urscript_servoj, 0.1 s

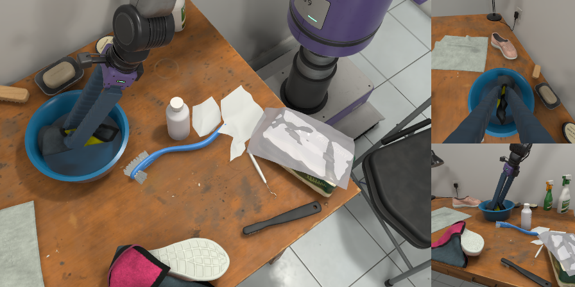R joints -6 44 108 95 -15 111, 885 -18 90, 45 -21 -87, -41 -91 1, 10. Torso joints 195. Camera 950 594 1153, -28 -33 -90, -81 59 3
servoj([-0.1017, 0.7764, 1.8809, 1.6595, -0.2583, 1.9396])
rq_move(241)
set_torso([0.195])

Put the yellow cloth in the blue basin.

servoj([-0.1000, 0.8190, 1.8871, 1.4486, -0.2546, 2.1501])
rq_move(248)
